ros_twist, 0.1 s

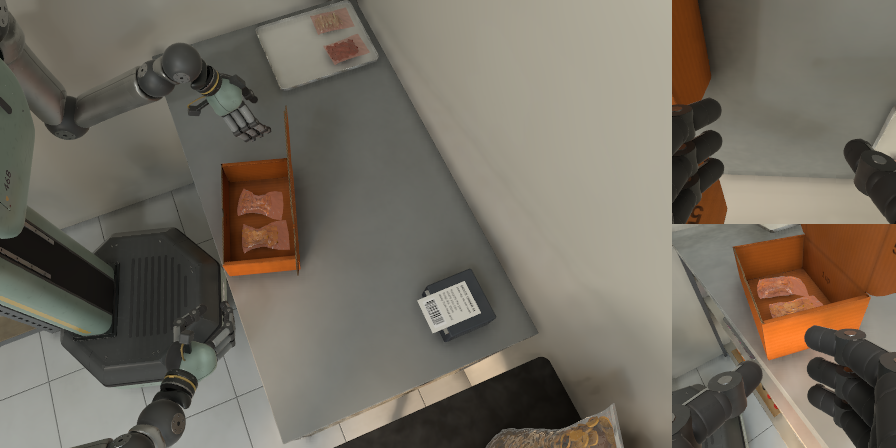R 398 -243 912, 29 86 -43, 95 -30 4, 30, tips 0 -24 144, 23 23 146, 0 23 146, -23 23 146. L 503 224 891, 49 0 -87, -8 100 -4, 83, tips 0 51 145, 23 -50 147, 0 -50 147, -23 -50 146. Base. Camera 617 -489 1929, 4 37 -93, 99 -11 0

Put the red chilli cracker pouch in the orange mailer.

right_twist: {linear: {x: 0.000, y: 0.000, z: 0.000}, angular: {x: 0.00, y: 0.00, z: 0.00}}
right_gripper: {position: 0.030}
right_thumb: {thumb_x: 0.000, thumb_y: 0.000, thumb_z: 0.000}
right_index: {index_x: 0.000, index_y: 0.000, index_z: 0.000}
right_middle: {middle_x: 0.000, middle_y: 0.000, middle_z: 0.000}
right_ring: {ring_x: 0.000, ring_y: 0.000, ring_z: 0.000}
left_twist: {linear: {x: 0.107, y: 0.200, z: -0.006}, angular: {x: -0.02, y: 0.03, z: 0.24}}
left_gripper: {position: 0.083}
left_thumb: {thumb_x: 0.000, thumb_y: 0.000, thumb_z: 0.000}
left_index: {index_x: 0.000, index_y: 0.000, index_z: 0.000}
left_middle: {middle_x: 0.000, middle_y: 0.000, middle_z: 0.000}
left_ring: {ring_x: 0.000, ring_y: 0.000, ring_z: 0.000}
cmd_vel: {linear: {x: 0.000, y: 0.000}, angular: {z: 0.00}}
